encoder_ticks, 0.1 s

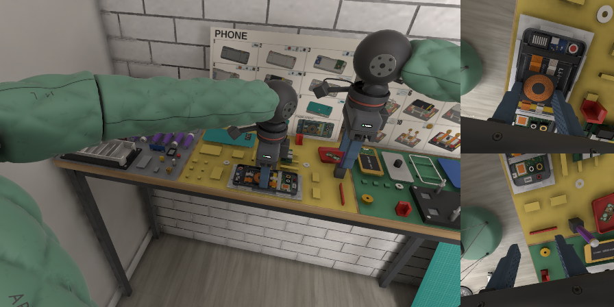R joints 106 7 -87 88 106 -95 -9, 700 218 133, 0 -1 -100, 100 2 0, 50. L joints -45 122 45 112 108 -77 -45, 701 386 25, 0 0 -100, 100 3 0, 43. Torso joints 443. Camera 190 362 488, 77 17 -62, 24 -97 3
3258,2129,1054,3054,3252,966,1947,50,1532,3435,2558,3321,3279,1168,1530,43,443

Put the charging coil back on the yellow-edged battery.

3258,2129,1054,3054,3252,966,1947,50,1532,3434,2557,3321,3279,1168,1529,53,443
